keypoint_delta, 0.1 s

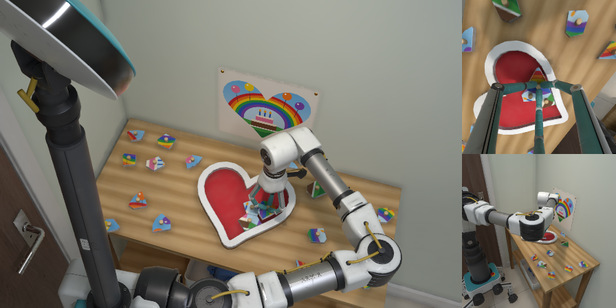R 140 1410 784, 0 100 0, -37 0 -93, 7, tips 0 -11 198, 7 5 198, -9 5 198. Base. Camera 1472, 2 82 57, 100 -2 0

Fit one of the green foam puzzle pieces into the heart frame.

R500503499498500493504500507t500506498i492495497m508495497 B500500500
